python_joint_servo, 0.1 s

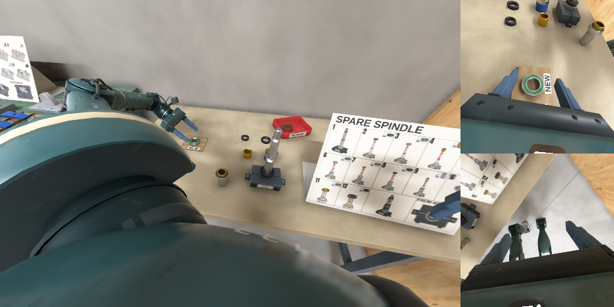R joints 110 44 -89 113 -70 98 -109, 387 -155 275, 0 0 -100, 0 -100 0, 110. L joints 56 86 -94 50 -16 84 -123, 341 583 60, 35 -71 -61, -90 -44 -1, 74. Torso joints 336. Base. Head 46 46. Camera 85 58 505, 48 50 -72, 72 -69 0
right.servo_j([1.921, 0.764, -1.545, 1.976, -1.230, 1.711, -1.901])
right.gripper.move(0.110)
left.servo_j([0.983, 1.502, -1.635, 0.871, -0.276, 1.460, -2.147])
left.gripper.move(0.074)
torso.move(0.336)
base.move(0.000, 0.000, 0.000)
head.move(0.804, 0.803)

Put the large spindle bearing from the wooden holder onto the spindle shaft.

left.servo_j([0.980, 1.498, -1.636, 0.860, -0.278, 1.468, -2.150])
